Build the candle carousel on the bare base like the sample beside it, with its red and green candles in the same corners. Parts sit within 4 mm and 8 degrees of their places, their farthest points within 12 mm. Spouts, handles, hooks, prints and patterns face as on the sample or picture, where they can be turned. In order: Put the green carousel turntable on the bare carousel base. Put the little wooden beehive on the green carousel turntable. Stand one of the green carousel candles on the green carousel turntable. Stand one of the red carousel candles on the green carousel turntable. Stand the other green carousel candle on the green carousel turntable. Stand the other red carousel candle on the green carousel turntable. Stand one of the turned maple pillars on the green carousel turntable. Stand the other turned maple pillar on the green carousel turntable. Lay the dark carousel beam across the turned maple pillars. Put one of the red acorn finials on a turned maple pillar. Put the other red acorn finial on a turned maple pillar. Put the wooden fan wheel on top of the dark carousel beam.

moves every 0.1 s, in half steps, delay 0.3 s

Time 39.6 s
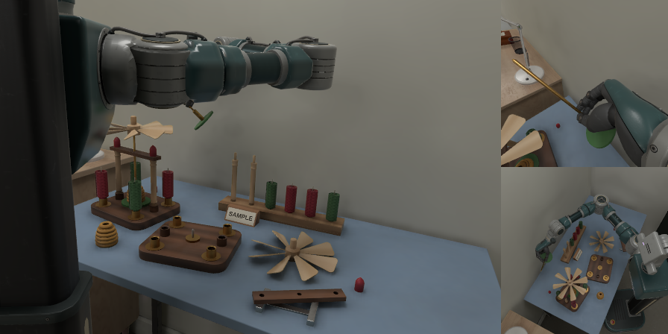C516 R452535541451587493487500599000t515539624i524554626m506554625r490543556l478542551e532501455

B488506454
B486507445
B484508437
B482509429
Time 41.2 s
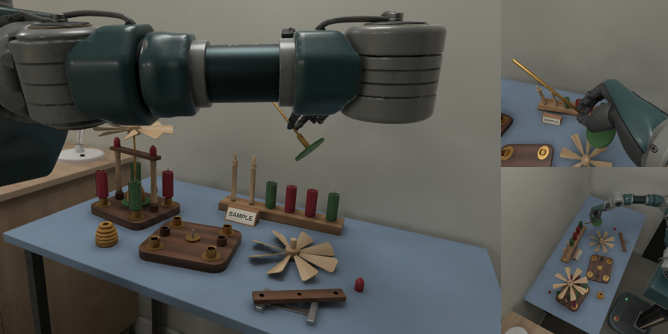C516 R527535463458587526553500585000t515539624i524554626m506554625r490543556l478542551e534501349

B498501490
hold
hold
hold
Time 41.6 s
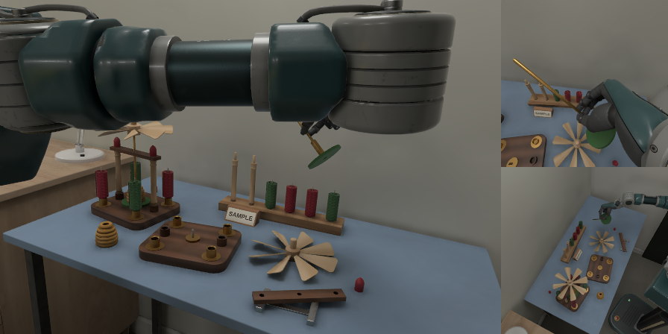C516 R532535450461587530561500579000t516539624i524554626m506554625r490543556l478542551e528501334

hold
hold
hold
hold
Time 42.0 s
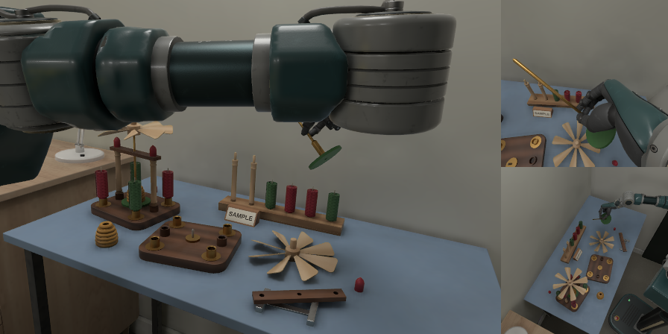C516 R532535450461587530561500579000t516539624i524554626m506554625r490543556l478542551e528501333

R480506500502496503500
R462514499505492506500
R440524498509486511500
R424528500512482516500
R419534500513478520500
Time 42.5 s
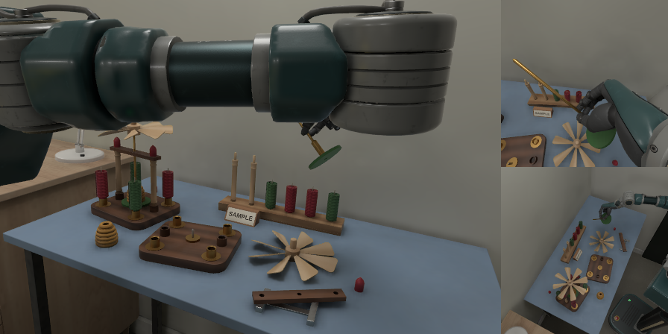C516 R530536450459586530559500581000t516539624i524554626m506554625r490543556l478542551e528502332

R420534501513474523500
R424532503512474526500
R427530504512474526500
R428532502511474524500
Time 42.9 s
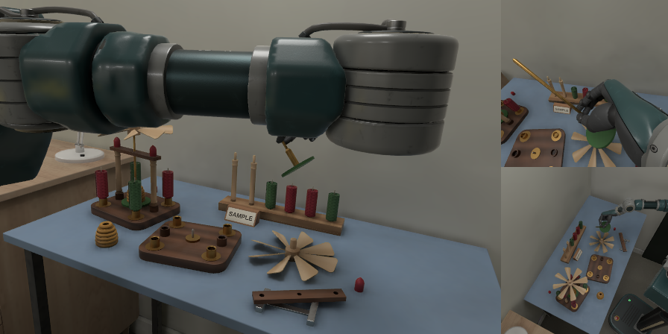C516 R515542450444577530548500588000t516539624i524554626m506554625r490543556l478542551e527507330

R431532503510474525500
R431534503508474527500
R432536504506474528500
R431540505505476526500e496552534
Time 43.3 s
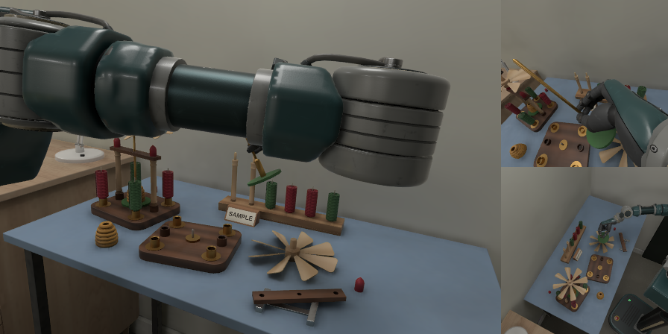C516 R499548450426563524530500595000t516539624i524554626m506554625r490543556l478542551e528515333

R432544507504476528500
R432554507504474528500
R438564508501474527500e474594545
R449574506500478526500e462604542
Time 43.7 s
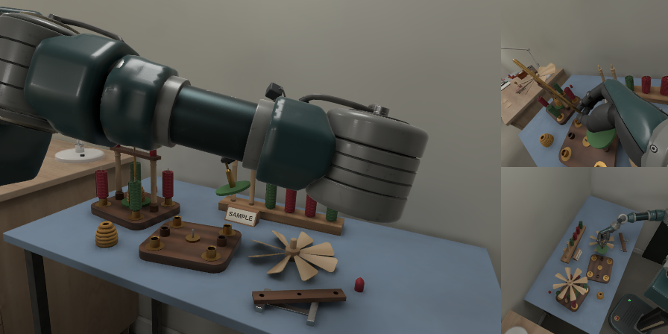C516 R485556451412546511513500599000t516539624i524554626m506554625r490543556l478542551e527527340

R461580505500480523500e455598540
R477566503499486516500e464568533
R488546501499490508500
R497522500500496503500
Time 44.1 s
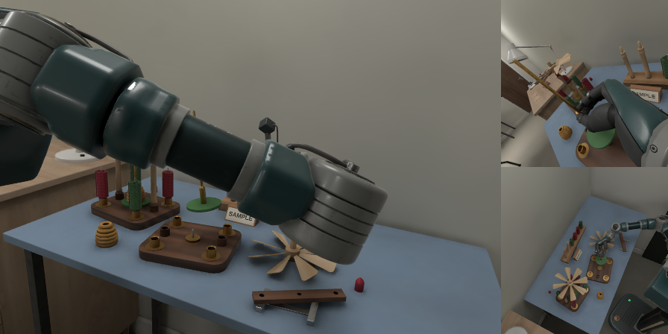C516 R474567452405530497497500600000t516539624i524554626m506554625r490543556l478542551e522541347

hold
hold
hold
R497500500500500500500
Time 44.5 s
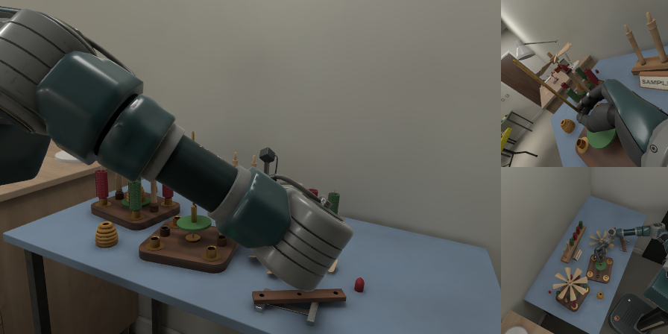C516 R471577452403522489489500599000t516539624i524554626m506554625r490543556l478542551e517551352

hold
Re509486505
R498498501e517470509
R498496501e520462513
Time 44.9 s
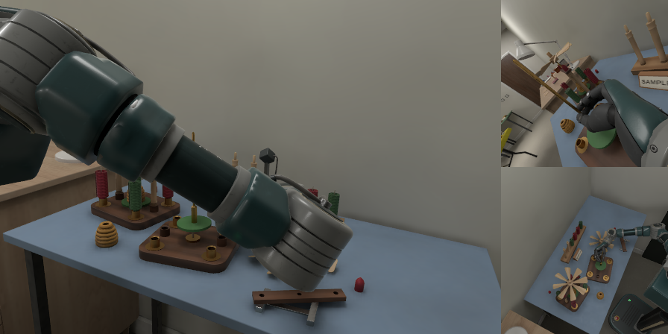C516 R471577452403522489489500599000t516539624i524554626m506554625r490543556l478542551e517551352

Re517464512
Re517464512
Re514468512
hold
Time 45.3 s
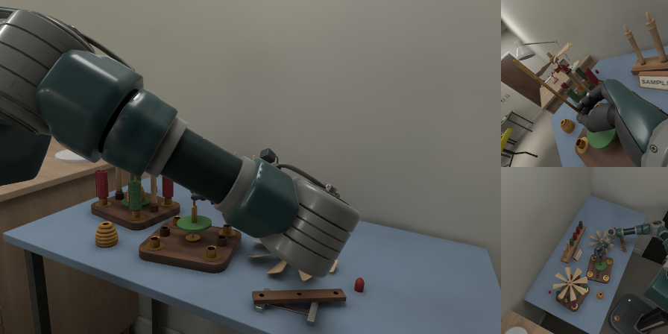C516 R471577452403522489489500599000t516539624i524554626m506554625r490543556l478542551e520547354

hold
hold
R496502501501500502500t501514495i498491496m499494497
R497506502
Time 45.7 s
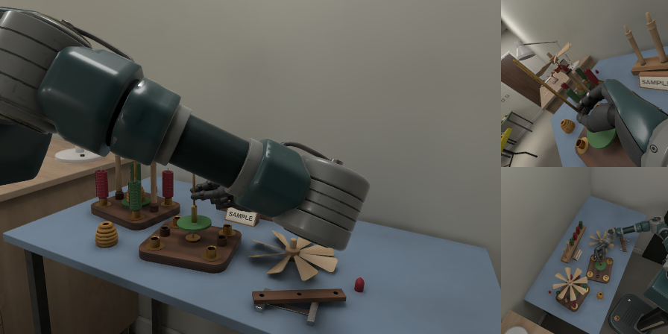C516 R471577452403522489489500599000t516539624i524554626m506554625r490543556l478542551e522540356

R495510504500500503500
R496510501500500503500e490522503
R496510501e489526499
R497510500501500502500e490520500
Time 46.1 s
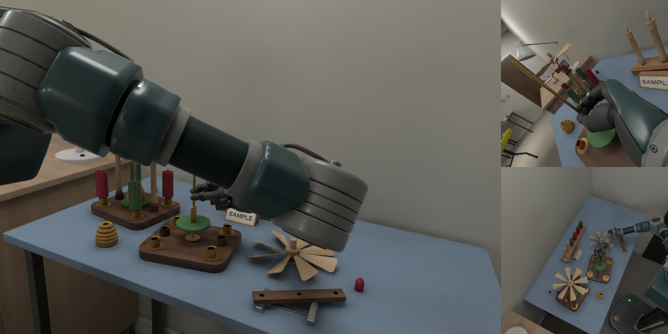C516 R471578452403521489489499599000t515539624i524554625m506554625r490543556l478542551e522542356

R497510500e491516502
R496510498e492516499
R497510500e492516499
R497510500e493516501
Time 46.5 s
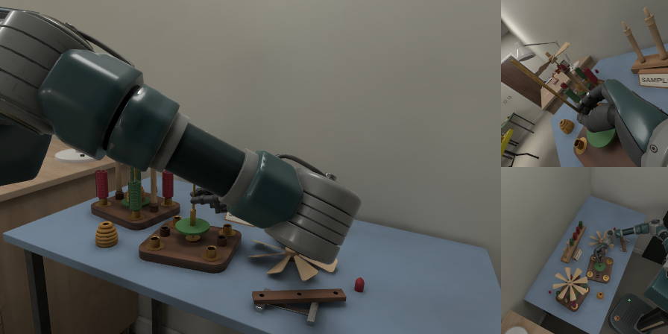C516 R471580453402519489489499599000t515539624i524554625m506554625r490543556l478542551e519546356

R497510500e493514501
R496510498e492514499
R497508500e490514500
R496510501e491514502
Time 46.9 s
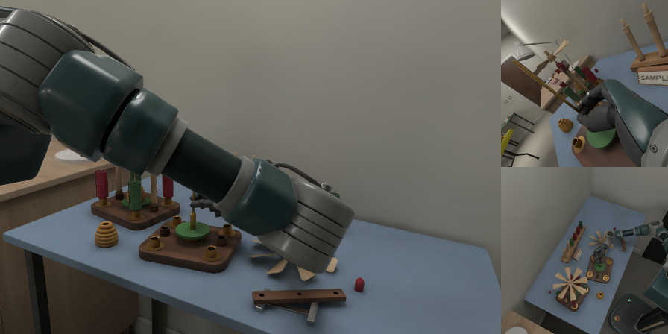C516 R471582453402520490489499599000t515539624i524554625m506554625r490543556l478542551e518548356

R497512500e491516502
R497510500e490516500
R497510500e490516500
R497510500e490514500
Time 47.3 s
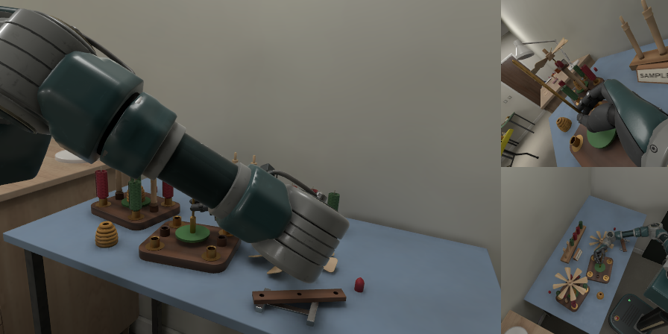C516 R471585453402519489489499599000t515539624i524554625m506554625r490543556l478542551e516552356

R497512500e490514500
R497498500e503496500
hold
hold
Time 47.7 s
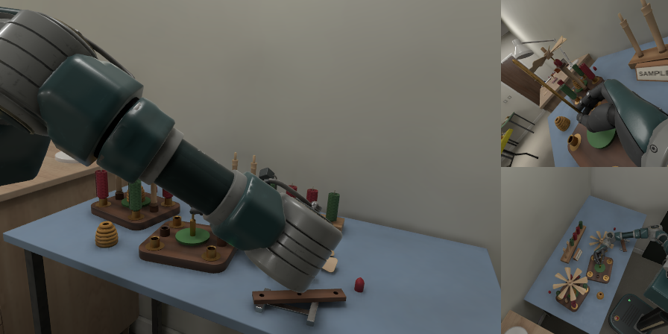C516 R471586453402519489489498599000t516539624i524554625m506554625r490543556l478542551e515554356

hold
hold
hold
Rt501507498i499495499m500497499
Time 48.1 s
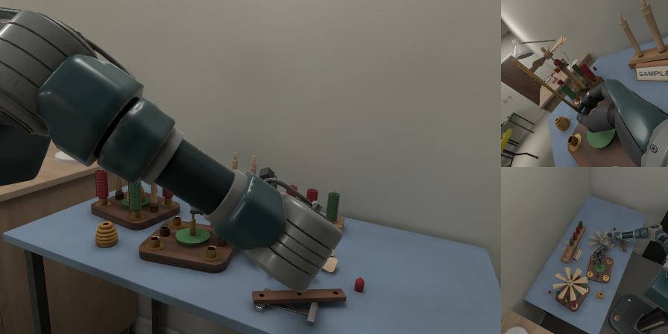C516 R471586453402519489489499599000t515539624i524554625m506554625r490543556l478542551e515554356

Rt500501500i500499500m500499500
Rt500499500i500501500m500501500
Rt500499500i500502500m500502500
Rt500498499i500502499m500502499
Rt500498500i500503500m500503500
Rt500492500i500509500m500508500r500498504l501498502
Rt500487500i500514500m500513500r500499503l500499503
Rt500483500i500517500m500517500r500498507l501498506
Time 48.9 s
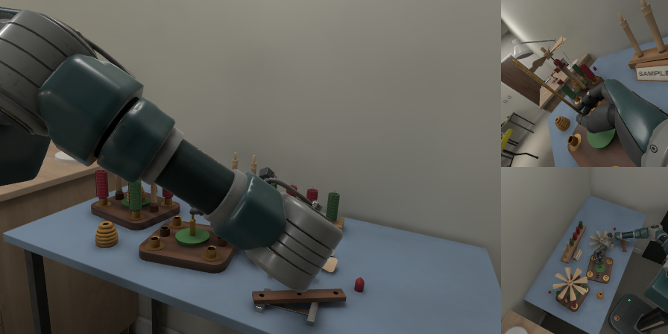C516 R471586453402519489489499599005t515536624i524556626m506556625r490543556l478542551e515554356

Rt500482500i500517500m500518500l500499504
Rt500483500i500516500m500517500r500500504
Rt500489500r500500502l500500502
Rr500500502
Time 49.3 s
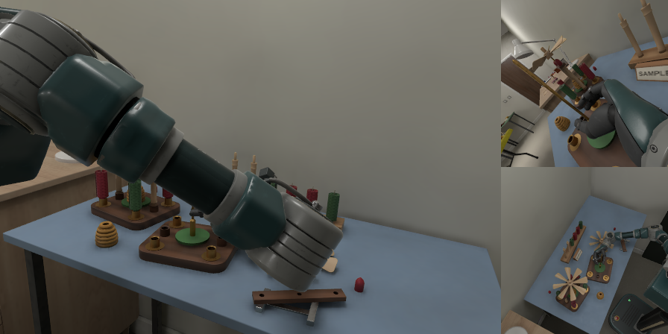C516 R471586453402519489489499599031t515524624i524570626m506570625r490541560l478540554e515554356

hold
Rr500500502l501500501
hold
hold
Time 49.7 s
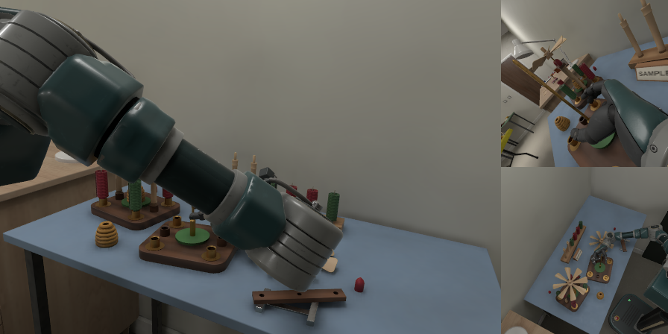C516 R471586453402519489489499599064t515507624i524586626m506586625r490541565l478540558e515554356

Rl500499501
R506492501
R521480501e500500500
R535464503500500497500e500500497
R545448503499500493500e505492496
R542426505501500489500e518470494
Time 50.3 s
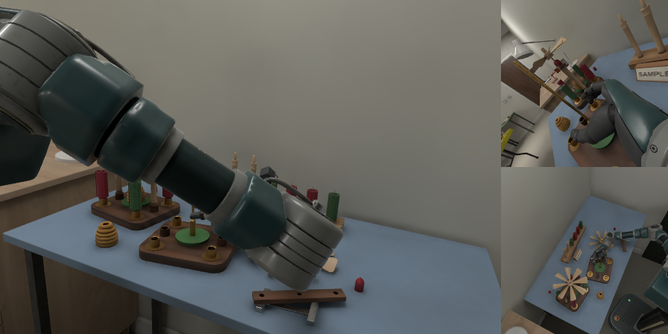C516 R472585453402519489489498599064t515507624i524586626m506586625r490541566l479539560e515554356

R526402508502500483500
R503386508503498478500
R481380507503496475500
R459386506504496472500e530430502
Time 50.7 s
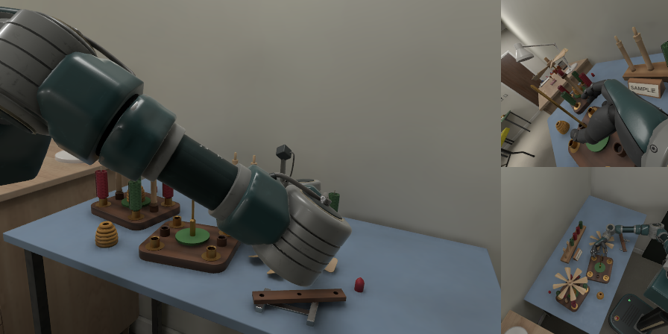C516 R481570454404527490489499599064t515507624i524586626m506586625r490541566l479539560e519548354

R441394505505496471500
R423410502505496471500
R404432501504498469500
R390464499504502469500
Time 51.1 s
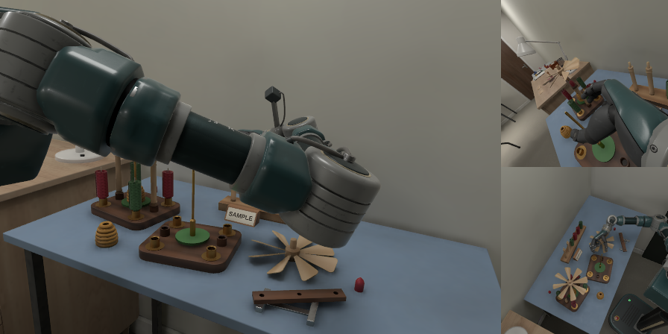C516 R477550455411543489487498599064t515507624i524586626m506586625r490541566l479539560e524538354

R385498498504504469500
R388530496501508469500e504458535
R397552494501512469500
R405568492501516472500
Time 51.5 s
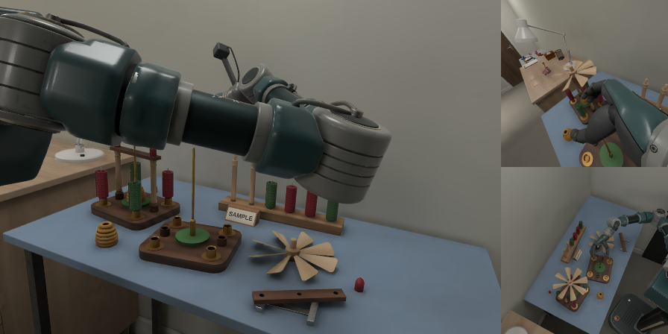C516 R457539455423562490485498599064t515507624i524586626m506586625r490541566l479539560e527525358

R413578492501520472500
R421586496499522473500
R429590497499522476500
R436596496499522483500
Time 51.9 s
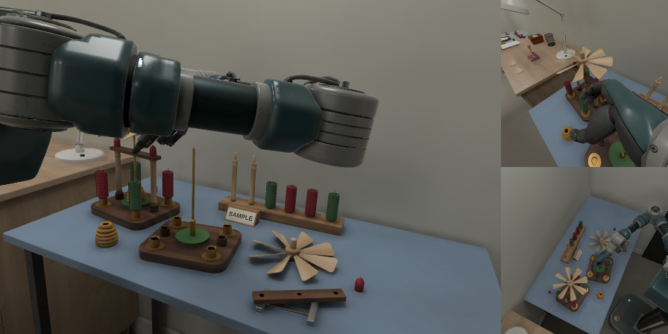C516 R437551453437578496494500600064t515507624i524586626m506587625r490541566l479539560e526518368

R445600494501518489500
R456604496501514494500
R469602496500510497500
R480588497e473560488
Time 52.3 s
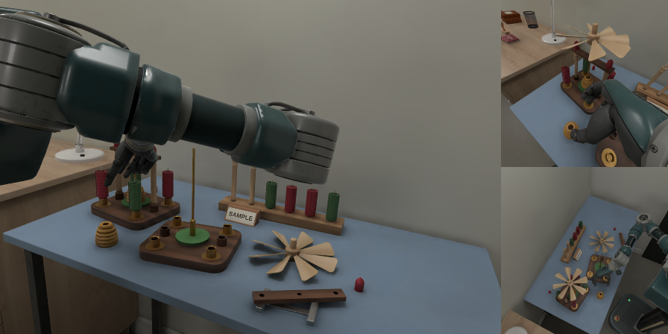C516 R422574452449586504510501600064t515507624i524586626m506587625r490541566l479539560e517535383

R489566499e484536489
R494538499e492518493
R497516500
hold
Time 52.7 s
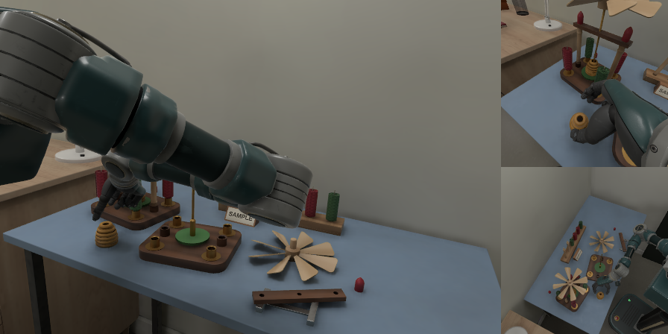C516 R417592452450587507514500599064t515507624i524586626m506587625r490541566l479539560e511549382

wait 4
R498500501
hold
hold
hold
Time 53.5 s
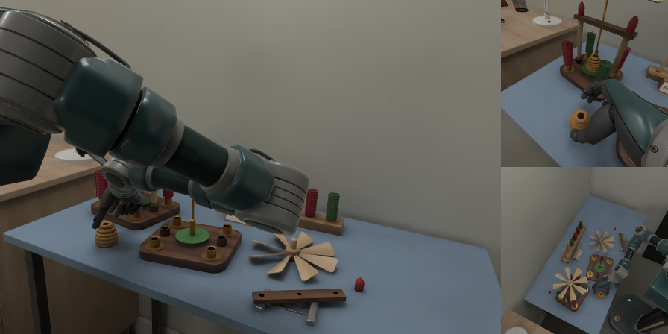C516 R417594452450587507514500599064t515507624i524586626m506587625r490541566l479539560e510550381

Re505484509
R497498500e511458527
Re513436540
R497498502e511428544
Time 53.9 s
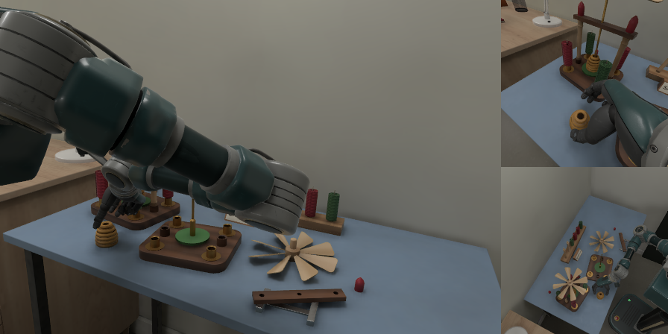C516 R417594452450587507514500599064t515507624i524586626m506587625r490541566l479539560e510549382

Re506428544
R496498501e501428544
Re496430544
R497498500500500500500e492430542
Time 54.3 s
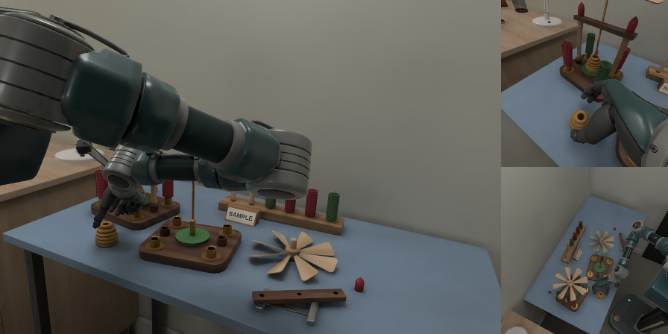C516 R418594452450587507514500599064t515507624i524586626m506587625r490541566l479539560e513535391

Re494450528
hold
hold
hold
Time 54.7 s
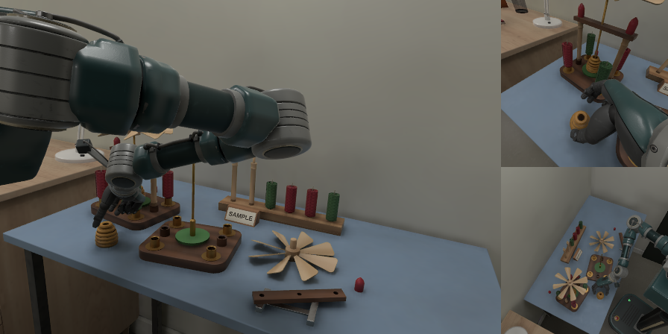C516 R417594452450587507514501599064t515507624i524586626m506587625r490541566l479539560e511522399

R496514498502502499500
R496532495
R496544495e495536494
R498544497e495532494
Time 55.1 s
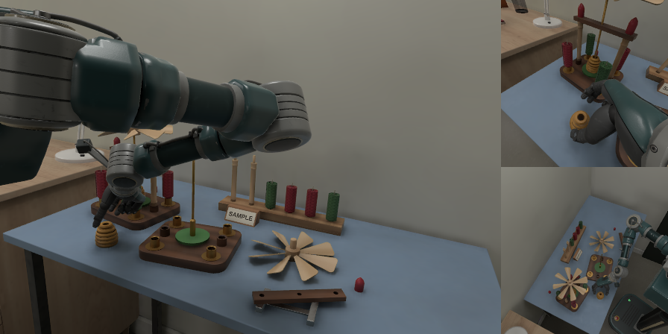C516 R418594452450587507514501599064t515507624i524586626m506587625r490541566l479539560e511522399

R499540498e495530494
R499532498e495524494
R497520500e498514497
R497506500
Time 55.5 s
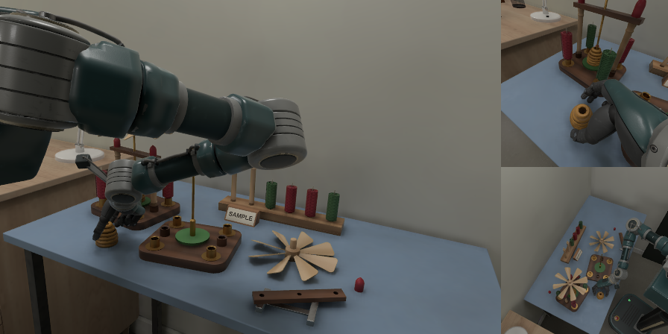C516 R417603451451587507515500599064t515507624i524586626m506587625r490541566l479539560e510530397

hold
hold
Rt500503500i500498500m501497500
Rt500505500i500496500m501495500
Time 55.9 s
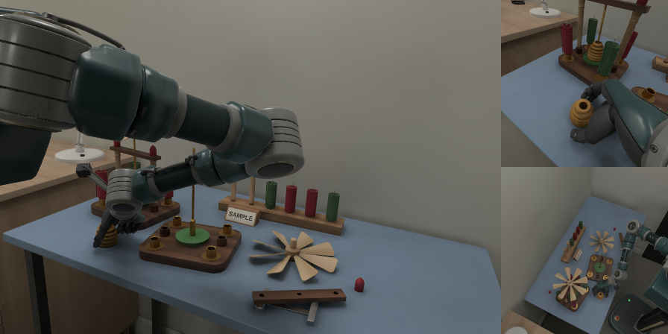C516 R417606451451587507515500599064t515507624i524586626m506587625r490541566l479539560e510532397

Rt500505500i500496500m500495500
Rt500505500i500495500m500495500
R497500500t500504500i500495500m500495500
Rt500504500i500495500m500495500
Rt500504500i500495500m500495500
